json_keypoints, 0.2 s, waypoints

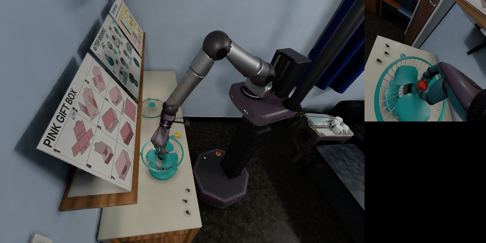R 581 43 183, 1 1 -100, 70 71 1, 25, tips 15 25 124, 24 65 126, 6 65 124, -10 41 56, -22 41 51. Base. Camera 730 540 957, -30 -62 -73, -93 37 8
{"arm": {"points": [579.7, 42.5, 302.8, 565.3, 27.4, 182.5, 596.7, 59.5, 183.2], "thumb": [15.1, 25.1, 123.9], "index": [23.9, 64.9, 125.6], "middle": [5.7, 65.3, 124.4], "ring": [-9.7, 41.4, 56.4], "little": [-21.7, 41.3, 51.3]}, "base": [0.0, 0.0, 0.000]}

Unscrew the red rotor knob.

{"arm": {"points": [580.9, 40.9, 302.9, 576.5, 27.2, 182.9, 584.6, 56.2, 183.0], "thumb": [15.1, 40.2, 119.8], "index": [22.5, 55.4, 123.0], "middle": [6.0, 60.2, 122.3], "ring": [-9.7, 41.9, 56.0], "little": [-21.1, 40.7, 51.8]}, "base": [0.0, 0.2, 0.000]}
